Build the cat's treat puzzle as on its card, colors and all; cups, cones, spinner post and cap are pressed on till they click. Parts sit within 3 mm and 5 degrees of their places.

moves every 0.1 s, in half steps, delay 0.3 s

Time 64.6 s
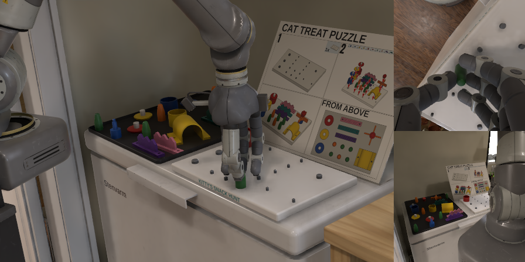C520 R509629550501600500528500596010t500485674i530508676m500519677r470509676e440490564

Rr500499499
R500518500
R500510502
R500502502
R500498502t500508497m500487497r500501501
R500496502t500507497i500501500m500488497
R502496500t500506497i500502500m500489497r500502501
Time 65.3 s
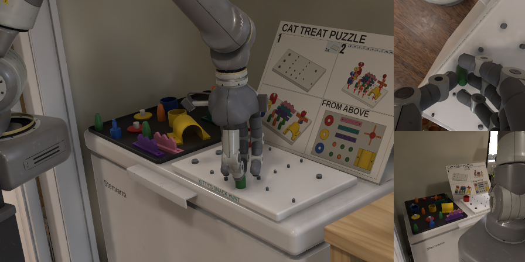C520 R509629549500600500528500596011t500487674i530507676m500521679r470507675e440490564

Rt500505498i500502501m500490497r500502501
Rt500504498i500502501m500491497r500503501
R500498500i500502501
Rt500503499m500494498r500501500
R500500502t500501500i500500499m500498500r500499500
R502502502t500499500m500501500r500499500
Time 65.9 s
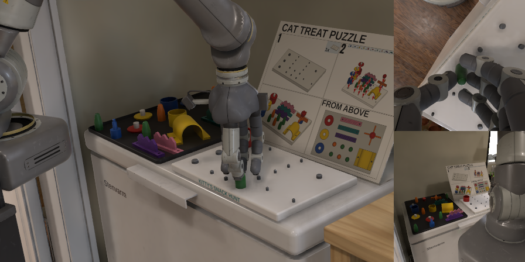C520 R509628550500600500528500596012t500485675i530509676m500520679r470510677e440490564

Rt500498500i500502500m500502500r500501500
Rt500497500i500504501m500504500r500503500
Rt500496500i500505501m500505500r500505500
Rt500493500i500509501m500502499r500509501
Ri500509501m500499499r500508501
Rt500496500i500507501r500506501
R498498500r500504501
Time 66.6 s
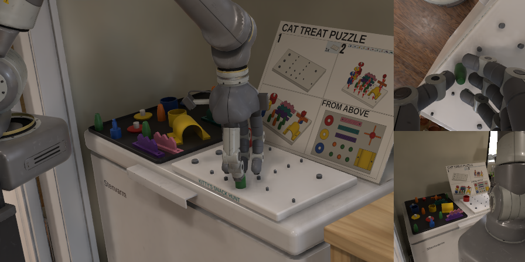C520 R509628550500600500528500596021t500481675i530513677m500525680r470514677e440490564

R495482505500502500500m500498499
R488468515500504500500t500503500i500497500m500494499r500496500
R469466539502510498500i500496500
R452472563504518498500t500504501r500496500
R440482580504522498500t500499500i500501500m500501500r500499500
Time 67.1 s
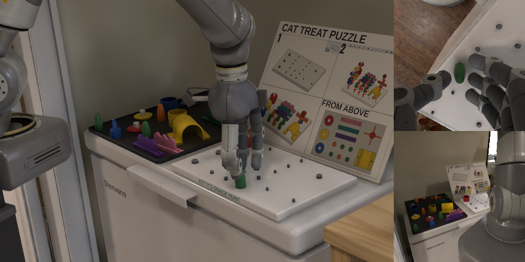C520 R509626551500600500529500596023t500476675i530521678m500523678r470521678e438489564

R436494585504524498500t500504499i500499500m500498500r500498500
R436500587506524499500t500502500m500499500r500499500
R436500587506524499500t500505498i500498499m500498499r500498499
R434500587506524499500t500510496i500495498m500495498r500495498
R431500589504524498500t500499500i500501500m500501500r500501500
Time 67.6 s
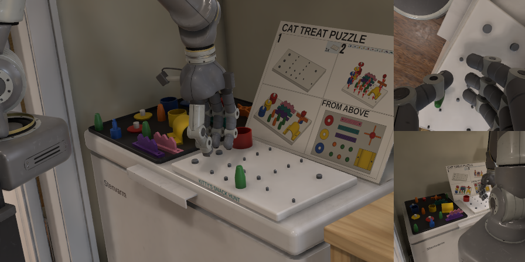C520 R494621570503600503546496589015t500479675i530518678m500518678r470517678e423483567

R433500589504524498500t500501500i500500501m500499500r500499500
R434500587506524499500t500503499i500498500m500498500r500498500
R434500587506524497500t500507498i500496499m500496499r500496499
R434500587504524496500t500497502i500501501m500502501r500503501
R438500581504522498500t500494503
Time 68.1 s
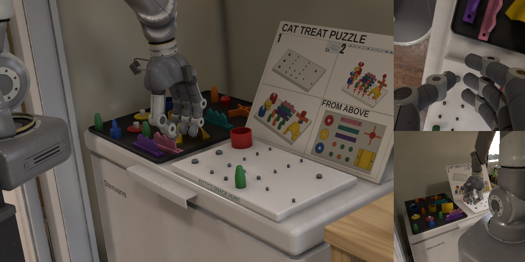C520 R476621594506600506565491576009t500484674i530516677m500516677r470515677e409480568

R448502570504520498500
R462506550504514498500
R476506533504508500500
R488504517502504500500
hold
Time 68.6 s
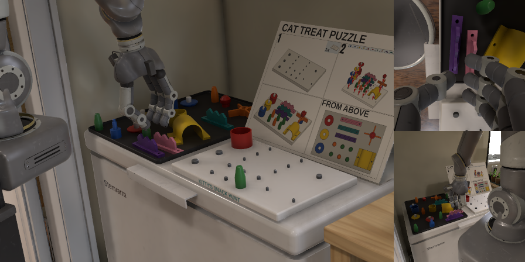C520 R460621616511599507579487560011t500482676i530516678m500517678r470516678e402479568

hold
hold
R500514500
R498528500
R498538500
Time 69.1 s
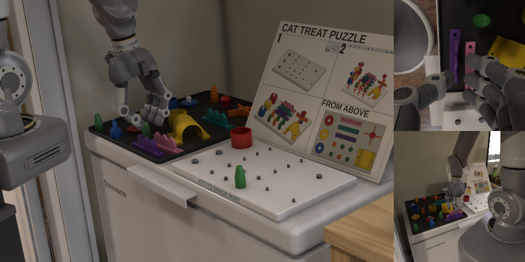C520 R457622619512599508580486558012t500481676i530516678m500517678r470517678e402479569

R500542500
R500538500
R500526500
R500512498
hold
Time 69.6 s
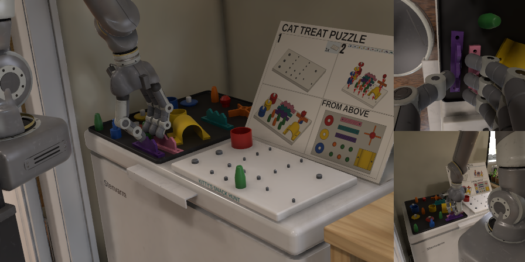C520 R457631619511599508580486558012t500481676i530516678m500517678r470517678e408480575

R500500500
R498500500500502500500t500504500i500495500m500496500r500496500
Rt500505500r500495500
R500500500t500505500i500494500m500495500r500495500
Rt500505500i500494500m500495500r500495500
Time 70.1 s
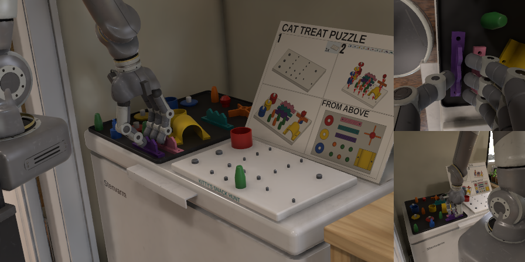C520 R457633619511599508580486558012t500481676i530516678m500517678r470517678e410481578

Rt500501500i500494500m500495500r500495500
Ri500500499m500495500r500500499
Rt500504498i500498498m500500499r500499499
Rt500506498m500500499r500499499
Ri500497499
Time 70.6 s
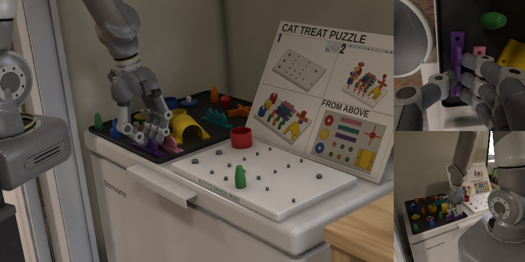C520 R457633619512599508581486558003t500485676i530510679m500511678r470511679e410481578

Rr500498499
Rm500498499r500497499
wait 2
R502482498
R507464491
R524454471
R544456451500500502500
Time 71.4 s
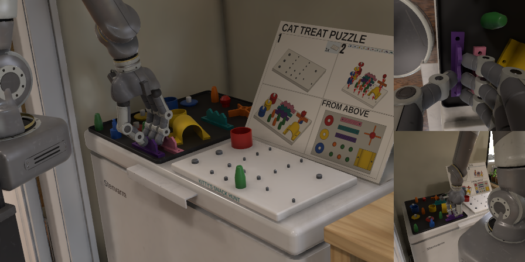C520 R457633619511599508581486558002t500485676i530511678m500512678r470512678e410481578

R558472432
R567488423498500502500
R573496422
R577500424498500502500
R581500431498502502500
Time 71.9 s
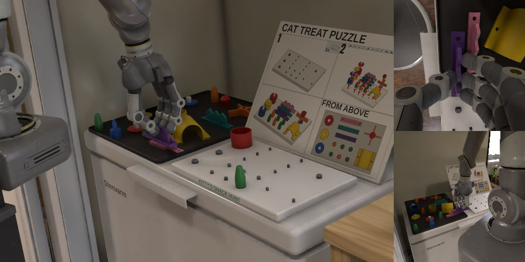C520 R467623606511599508581487558002t500485676i530511678m500511678r470512678e405479569

R588500438496502502500
R593500442
R595502449498500502500
R596500453
R596500457498500500500
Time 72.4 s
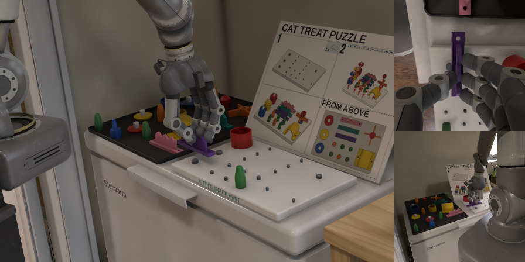C520 R490623587508599506581490557002t500485676i530511678m500511678r470512678e416481570

R589504462498500500500
R578508467
R555512476
R532514488
R513510495
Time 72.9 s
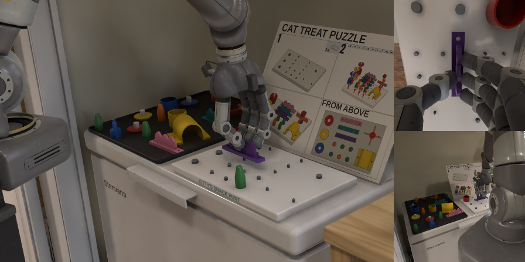C520 R515624575506600505581492558002t500485676i530511678m500511678r470512678e435488572

hold
hold
hold
hold
hold
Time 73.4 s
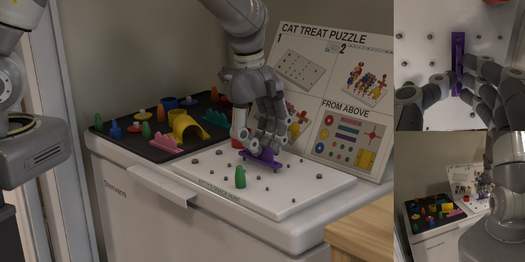C520 R522626572507600505581491558002t500485676i530511678m500511678r470512678e442492571

R498502500
R496506502500502500500
R498508502
R500506500
R500506500
R500508500
